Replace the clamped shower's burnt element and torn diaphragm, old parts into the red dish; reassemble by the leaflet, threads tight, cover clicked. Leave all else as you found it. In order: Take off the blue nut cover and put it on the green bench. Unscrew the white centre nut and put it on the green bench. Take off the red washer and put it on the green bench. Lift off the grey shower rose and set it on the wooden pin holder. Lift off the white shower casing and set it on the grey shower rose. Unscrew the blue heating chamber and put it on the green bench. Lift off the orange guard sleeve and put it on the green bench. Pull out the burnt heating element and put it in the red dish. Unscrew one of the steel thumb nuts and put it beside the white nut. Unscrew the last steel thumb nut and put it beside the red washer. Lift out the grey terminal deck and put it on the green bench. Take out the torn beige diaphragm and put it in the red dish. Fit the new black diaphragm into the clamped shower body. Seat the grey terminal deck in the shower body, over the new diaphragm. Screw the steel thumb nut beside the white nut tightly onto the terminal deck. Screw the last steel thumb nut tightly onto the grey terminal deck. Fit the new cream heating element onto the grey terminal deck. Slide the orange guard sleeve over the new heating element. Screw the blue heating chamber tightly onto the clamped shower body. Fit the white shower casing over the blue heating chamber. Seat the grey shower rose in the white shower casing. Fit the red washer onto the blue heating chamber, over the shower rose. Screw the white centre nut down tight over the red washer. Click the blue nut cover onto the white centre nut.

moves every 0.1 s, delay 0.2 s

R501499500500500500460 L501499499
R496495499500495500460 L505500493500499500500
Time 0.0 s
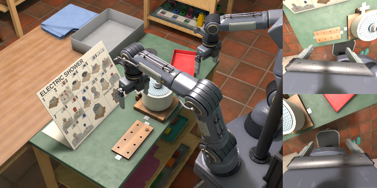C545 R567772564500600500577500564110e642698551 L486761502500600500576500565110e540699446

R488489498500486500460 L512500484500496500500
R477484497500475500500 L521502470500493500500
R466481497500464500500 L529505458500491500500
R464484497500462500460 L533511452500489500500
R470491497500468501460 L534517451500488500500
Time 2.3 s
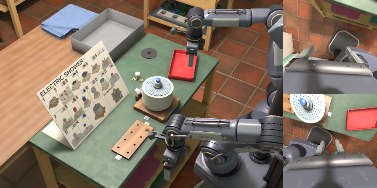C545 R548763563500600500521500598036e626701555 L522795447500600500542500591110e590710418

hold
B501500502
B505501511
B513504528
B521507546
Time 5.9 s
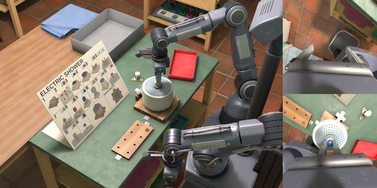C545 R512779550500600500493500600019e586702565 L518795431500600500515500599110e592710422

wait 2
R500492501
R500484501
R500475502
R499478504500503500500
R491485515500512500500
R482494529500523500500
R474506542500538500500
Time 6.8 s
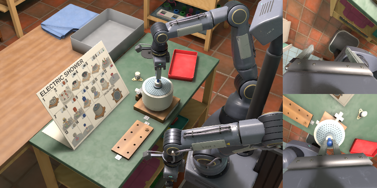C545 R511771552500600500496500600019e587701565 L518795431500600500515500599110e591710423

R470518547500548500500
R472531544501554500500
R476540538501557500500
R481548530501559501500
R486553523501558501500
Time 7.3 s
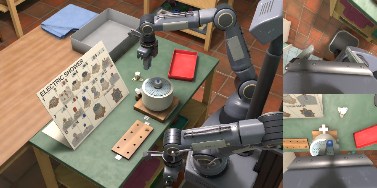C545 R498779573501600500568499574019e572708566 L518795431500600500515500599110e592710423

R490559517500556501500
R494560511500552501500
R497554507500542501500
R499545503500531501500
R501529501500516501500
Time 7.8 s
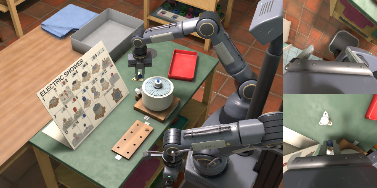C545 R491808583500600500599500484019e559717565 L518795431500600500515500599110e592710423

R502519500
R501507500
hold
hold
R500500499500500500511
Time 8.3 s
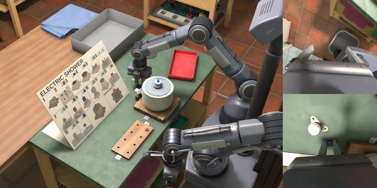C545 R491820583500600500594500465019e555720565 L518795431500600500515500599110e591710423

hold
hold
hold
hold
hold
R501493500
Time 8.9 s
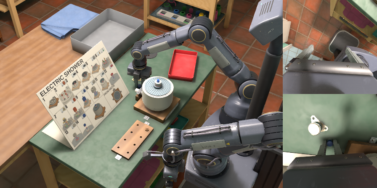C545 R491820583500600500593500465030e555720564 L518795431500600500515500599110e591710423

R501484500
R501474500500501500515
R502466500500504500500
R504458497500509500500
R506449492500515500500
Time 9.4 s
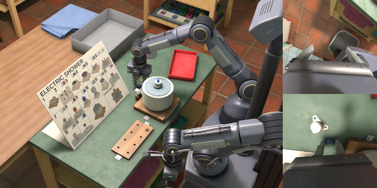C545 R491813583500600500593500464045e558717563 L518795431500600500515500599110e591710423

R509444487500520500500
R513443481500523500500
R516446476500525500500
R519451473500527499500
R522455467500528499500
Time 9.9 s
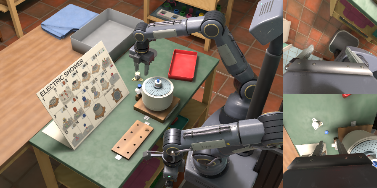C545 R495786577499600500577500436045e570707556 L518795431500600500515500599110e591710423

R525461463500527500500
R527472461500525500500
R527485461500523500500
R521504469500519499500
R514522478500516500500
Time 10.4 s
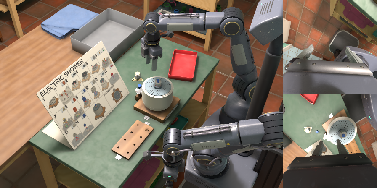C545 R507766558500600500539500408045e585699546 L518795431500600500515500599110e591710423

R508532489500514500500
R504532496500511500500
R501526500499507500500
R501520501499504500500
R501512501500502500460
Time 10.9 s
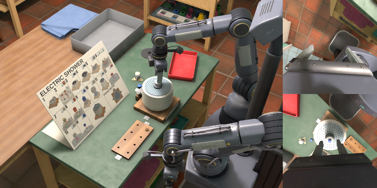C545 R512778550500600501514501401045e586698543 L518795431500600500515500599110e591710423

R501505500500501500460
R501501500500500500460
hold
R500499501500500500464
hold
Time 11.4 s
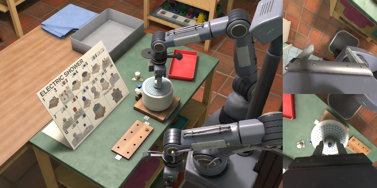C545 R512783550500600500511500401030e585698543 L518795431500600500515500599110e592710422

hold
hold
R500499500500475500500
R500499500500450500500
R500499500500437500500
R500499500500438500500
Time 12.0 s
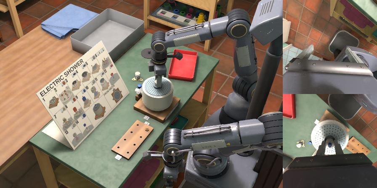C545 R512783550500600500533500406029e585698545 L518795431500600500515500599110e592710422

R500499500500437500500
R500499500500438500500
R500499500500437500500
R500499500500438500500
R500499500500439500500
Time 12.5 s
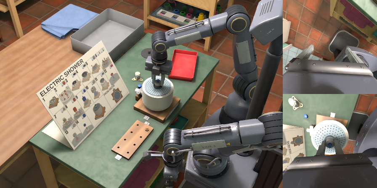C545 R512783550500600500599500489029e586699554 L518795431500600500515500599110e592710422

R500499500500438500500
R501499500500437500500
R501499500500438500500
R501499500500437500500
R501499500500436500500
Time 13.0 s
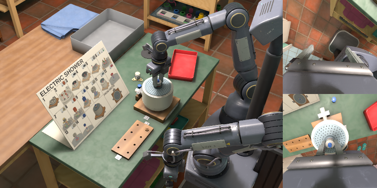C545 R512783550500600500555500584029e586701561 L518795431500600500515500599110e592710422

R501499500501437500500
R501499500501439500500
R501499500500439500500
R501499500501438500500
R501499500501436500500
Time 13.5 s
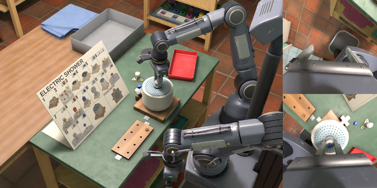C545 R512783550500600500449500586029e585703567 L518795431500600500515500599110e591710423

R500499500501438500500
R500499500500438500500
R500499501500437500500
R500499501500437500500
R500499501500438500500
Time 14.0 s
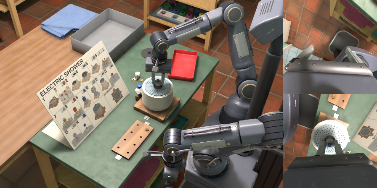C545 R512783550500600500400500491029e584706573 L518795431500600500515500599110e592710422

R500499500500438500500
R500499500500438500500
R500499500500438500500
R500499500500441500500
R500499500500453500500
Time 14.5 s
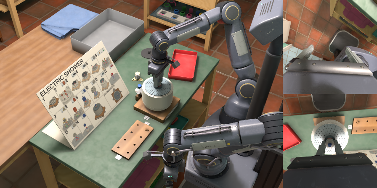C545 R512783550500600500455500411029e583709578 L518795431500600500515500599110e592710422

R500499500500469500500
R500500500500477500500e497508509
R500500499500478500500e489523526
R500500499500479500500e478544542
R500499500500482500510e474554542
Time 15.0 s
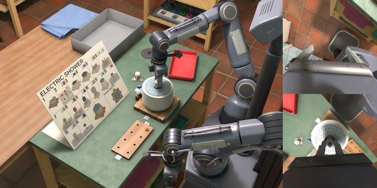C545 R512783550500600500532500405029e580715587 L519795431500600500515500599110e592710422

R500499500499490501500e483537525
hold
hold
hold
hold
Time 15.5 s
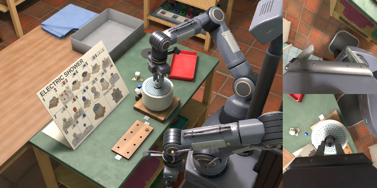C545 R512782550500600500551500414039e573730598 L518795431500600500515500599110e591710422

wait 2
R501500500500525500500
R501500500500550500500
R501499500500562500500e508483489
R501499500500562500500
R501499500500561500500
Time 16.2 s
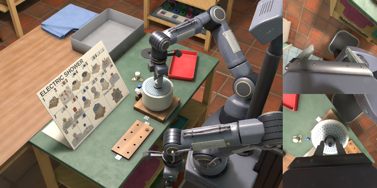C545 R512783550500600500508500400039e576725595 L518795431500600500515500599110e591710423

R501499500500562500500
R501499499500563500500e507485488
R501499500500562500500
R501499500500563500500
R501499500500563501500
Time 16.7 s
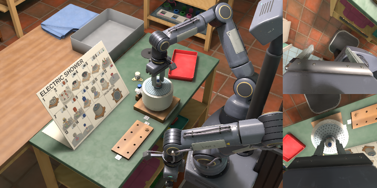C545 R512783550500600500415500448039e579717589 L518795431500600500515500599110e591710422

R501499499500563500500
R501500500500562500500e504491488
R500500500500561500500
R501500500500562500500
R501499500500562500500
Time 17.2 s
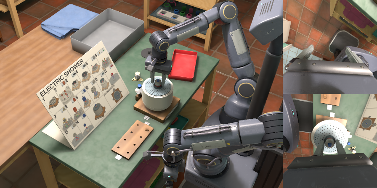C545 R512783550500600500417500555039e582711581 L518795431500600500515500599110e591710423

R501499500500563500500
R501499500500562500500
R501499500500562501500e503494490
R501499500500561501500
R501500501500563500500
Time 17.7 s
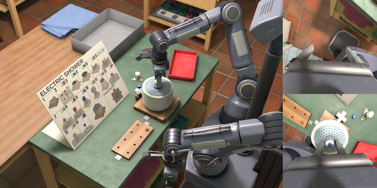C545 R512782550500600500512500599039e584706574 L518795431500600500515500599110e591710423

R501500500500561500500
R501499500500561500500
R501499500500563500500
R501499500500562501500
R501500500500562501500
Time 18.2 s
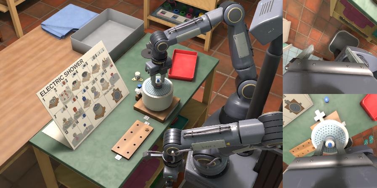C545 R512783550500600500590500543039e585704569 L518795431500600500515500599110e591710423

R501500500500562500500
R500500500500562500500e500498491
R500499500500559500500
R501499501500545500500
R501499500500529501500
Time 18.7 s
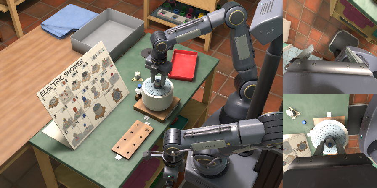C545 R512783550500600500578500438039e585702563 L518795431500600500515500599110e591710423

R501500500500521501500
R501500500500519500500
R501500500500519500500e500496483
R501500500500519500500e500493465
R501499499500515500461e500494464
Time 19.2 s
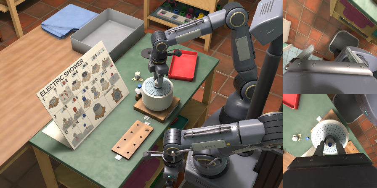C545 R512783550500600500528500404039e586700558 L518795431500600500515500599110e592710422

hold
hold
hold
hold
hold
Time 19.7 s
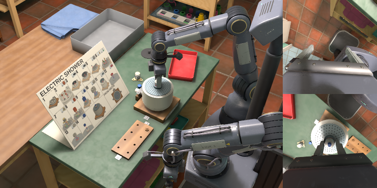C545 R512782550500600500511500401039e586699549 L518795431500600500515500599110e591710423

hold
hold
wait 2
R501500500500475500500
R501500500500451500500
R501500500500439500500
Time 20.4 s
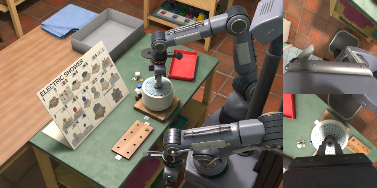C545 R512783550500600500523500403028e586699550 L518795431500600500515500599110e592710422

R501500500500438500500
R501500501500438500500
R501500501500437500500
R501500501500437500500
R500500501500437500500
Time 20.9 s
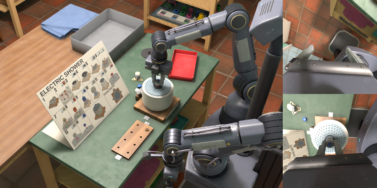C545 R512782550500600500597500477028e586700557 L518795431500600500515500599110e592710422

R500500501500437500500
R500500501500438500500
R500500501500437500500
R500500501500438500500
R500500500500438500500
